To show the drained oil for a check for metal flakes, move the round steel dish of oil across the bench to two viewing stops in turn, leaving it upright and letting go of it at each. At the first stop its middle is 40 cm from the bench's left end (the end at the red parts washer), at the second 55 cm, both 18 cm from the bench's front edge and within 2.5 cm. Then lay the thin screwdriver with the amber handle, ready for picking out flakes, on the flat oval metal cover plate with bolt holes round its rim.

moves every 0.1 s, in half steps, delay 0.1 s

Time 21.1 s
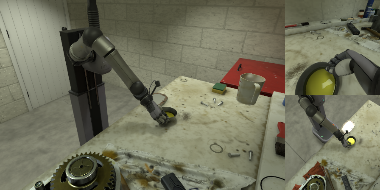C528 R532625426569569519511516402008t514530604i517551605m505550605r490545601e448539456

Rm499505500r500509500
Rm499503500r500506500
hold
R500490502
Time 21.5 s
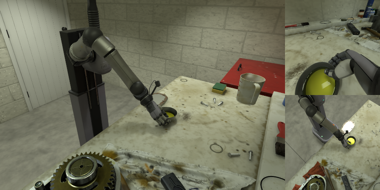C528 R532625426569569519511516402019t513524604i517555605m504555605r490555602e448539456

R498478501
R493460502i501500500
R487444501500500502500
R484442500
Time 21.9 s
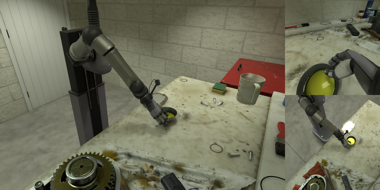C528 R531621426569569519511516402019t513523604i518555605m504556605r490556602e447535458

R481450502499500504500
R485468501
hold
R498494501
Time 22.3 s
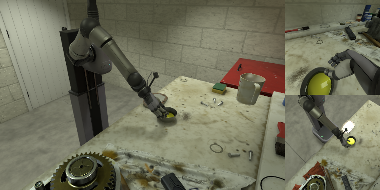C528 R528614425568571519511516402020t513523604i518555605m504556605r490556602e445529462

hold
hold
hold
hold
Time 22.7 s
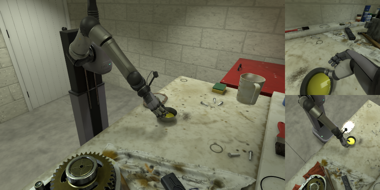C528 R528613425568571519511516402020t513523604i518555605m504556605r490556602e445529462

hold
R501498502
hold
hold
